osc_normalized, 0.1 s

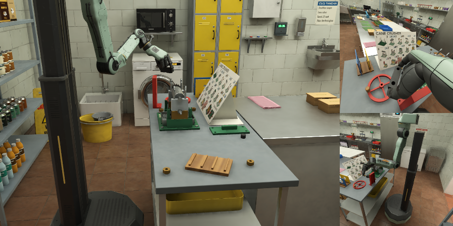R 451 345 1081, 31 27 -91, 70 -71 2, 51, tips 18 12 149, 19 110 151, 8 54 76, -14 51 67. Base. Camera 351 -1577 1460, 6 94 -33, 100 -7 0

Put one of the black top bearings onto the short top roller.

[0.027, -0.136, 0.023, 0.006, 0.008, 0.114, 0.39, 0.000, 0.000, 0.000, 0.000, 0.000, 0.000, 0.000, 0.000, 0.000, 0.000, 0.000, 0.000, 0.000, 0.000, 0.000]
